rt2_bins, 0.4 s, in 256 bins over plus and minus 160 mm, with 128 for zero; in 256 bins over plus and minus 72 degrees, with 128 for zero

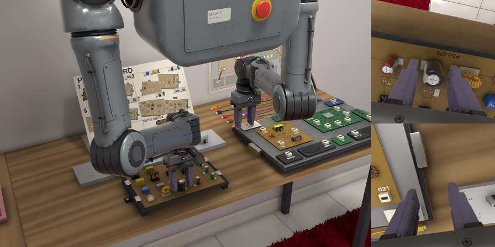R 330 -319 93, 0 0 -100, 0 100 0, 42. L 182 3 37, 0 0 -100, 0 100 0, 41. Base. Camera -787 451 840, 79 -38 -49, -45 -89 -2

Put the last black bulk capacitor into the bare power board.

0 128 128 128 128 128 128 142 128 128 136 128 128 128 143 128 128 128
